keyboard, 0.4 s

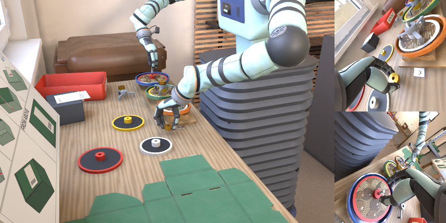R -72 425 1384, 0 100 0, 37 0 -93, 35, tips 13 15 105, 20 63 106, 6 64 105. L -7 499 967, 0 100 0, 90 0 -44, 22, tips 12 -21 104, 19 -56 105, 6 -55 105. Base. Camera 529, -1 42 91, 100 2 0

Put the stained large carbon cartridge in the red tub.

R> f23 L> a1 f11 s1 x15
